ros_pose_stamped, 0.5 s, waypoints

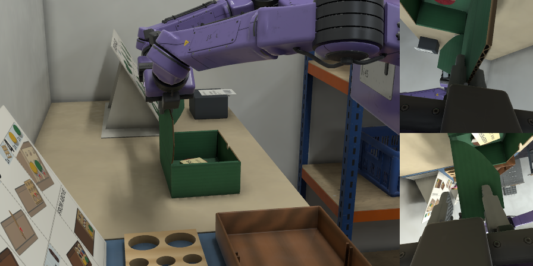R 590 -193 171, -14 83 -54, -99 -15 3, 45. L 576 3 194, 9 -76 -64, 99 15 -3, 7. Base. Camera 546 1136 484, -4 -95 -30, -100 4 0
right_pose: {position: {x: 0.5896, y: -0.1935, z: 0.1713}, orientation: {x: -0.662, y: 0.575, z: 0.373, w: 0.304}}
right_gripper: {position: 0.0446}
left_pose: {position: {x: 0.5756, y: 0.0032, z: 0.1939}, orientation: {x: 0.587, y: 0.690, z: -0.287, w: 0.312}}
left_gripper: {position: 0.0070}
base: {forward: 0.0000, left: 0.0000, turn_left: 0.000}

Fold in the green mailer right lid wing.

right_pose: {position: {x: 0.5990, y: -0.1642, z: 0.1708}, orientation: {x: -0.662, y: 0.573, z: 0.375, w: 0.306}}
right_gripper: {position: 0.0214}
left_pose: {position: {x: 0.5761, y: 0.0023, z: 0.1939}, orientation: {x: 0.584, y: 0.693, z: -0.285, w: 0.313}}
left_gripper: {position: 0.0000}
